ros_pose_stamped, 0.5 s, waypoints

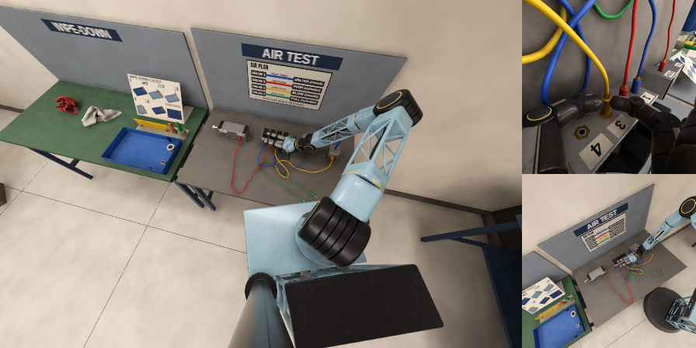R 717 -2 47, 41 63 -66, 22 63 74, 8, tips 0 -20 158, 30 126 156, 0 11 160, -30 126 156. Camera 3 197 1096, 45 -6 -89, -13 -99 0
pose: {position: {x: 0.7168, y: -0.0020, z: 0.0469}, orientation: {x: 0.189, y: 0.891, z: 0.385, w: 0.150}}
gripper: {position: 0.0080}
thumb: {thumb_x: 0.0000, thumb_y: -0.0200, thumb_z: 0.1579}
index: {index_x: 0.0303, index_y: 0.1259, index_z: 0.1556}
middle: {middle_x: 0.0000, middle_y: 0.0112, middle_z: 0.1603}
ring: {ring_x: -0.0303, ring_y: 0.1261, ring_z: 0.1556}

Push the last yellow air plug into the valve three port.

pose: {position: {x: 0.7229, y: -0.0046, z: 0.0452}, orientation: {x: 0.198, y: 0.887, z: 0.381, w: 0.171}}
gripper: {position: 0.0000}
thumb: {thumb_x: 0.0000, thumb_y: -0.0156, thumb_z: 0.1559}
middle: {middle_x: 0.0000, middle_y: 0.0048, middle_z: 0.1568}
ring: {ring_x: -0.0303, ring_y: 0.1267, ring_z: 0.1549}
